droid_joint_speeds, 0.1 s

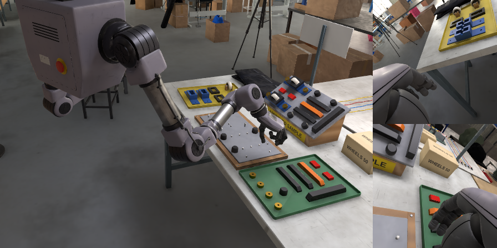R joints 8 22 98 -11 -87 61, 479 -483 101, 2 -1 -100, 47 -88 1, 36, tips 15 21 124, 23 72 125, 5 72 125, -11 41 66, -27 38 59. L joints -2 9 126 7 -86 5, 440 301 132, 0 0 -100, -100 0 0, 96, tips 15 12 123, 26 -105 124, 5 -106 125, -16 -106 122, -40 -102 103. Torso joints 517. Base. Camera -547 -845 773, 69 52 -50, 61 -79 2

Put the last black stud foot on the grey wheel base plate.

[-0.44, 0.59, 0.24, 0.41, -0.26, 0.79, 0.64, 0.000, 0.000, 0.000, 0.000, 0.000, 0.000, 0.000, 0.000, 0.000, 0.000, 0.000, 0.000, 0.000, 0.000, 0.000, 0.00, 0.02, 0.00, 0.01, 0.00, 0.01, 0.00, 0.000, 0.000, 0.000, 0.000, 0.000, 0.000, 0.000, 0.000, 0.000, 0.000, 0.000, 0.000, 0.000, 0.000, 0.000, 0.000, 0.000, 0.000, 0.00]
